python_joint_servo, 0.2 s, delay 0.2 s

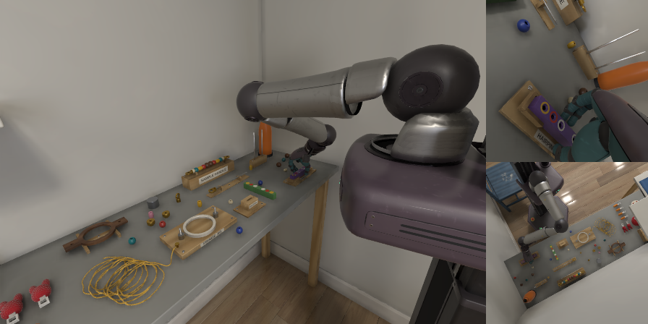R joints 14 97 -62 97 -31 -64 48, 362 -451 29, -6 -34 -94, 98 -21 1, 35, tips 15 22 125, 23 72 125, 6 72 125, -10 40 62, -22 40 56. Torso joints 811. Base. Camera 132 458 468, 46 -80 -39, -88 -48 -5
arm.servo_j([0.253, 1.699, -1.090, 1.689, -0.541, -1.116, 0.834])
arm.gripper.move(0.035)
arm.move_thumb(0.015, 0.022, 0.125)
arm.move_index(0.023, 0.072, 0.125)
arm.move_middle(0.006, 0.072, 0.125)
arm.move_ring(-0.010, 0.040, 0.062)
arm.move_little(-0.022, 0.040, 0.056)
torso.move(0.811)
base.move(0.000, 0.000, 0.000)

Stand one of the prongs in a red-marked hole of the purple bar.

arm.servo_j([0.207, 1.615, -1.137, 1.779, -0.617, -1.149, 0.865])
arm.move_index(0.023, 0.073, 0.125)
arm.move_ring(-0.010, 0.040, 0.065)
arm.move_little(-0.022, 0.040, 0.058)
